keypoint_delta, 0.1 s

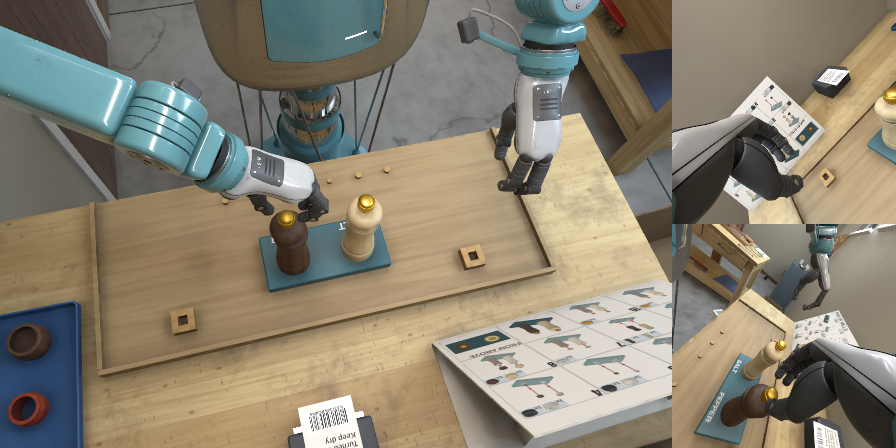R -44 594 287, 0 100 0, 100 0 -3, 31, tips 15 24 125, 24 70 126, 6 70 125. L 249 571 342, 0 100 0, -13 0 99, 31, tips 15 -24 124, 24 -70 125, 7 -70 125. Base. Camera 819, 3 91 41, 100 -4 0

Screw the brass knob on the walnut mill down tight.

R500516500495500500504500499t500500500i500501500m500500500 L500500500499500505501500496t501500500i500500500m500500500 B500500500
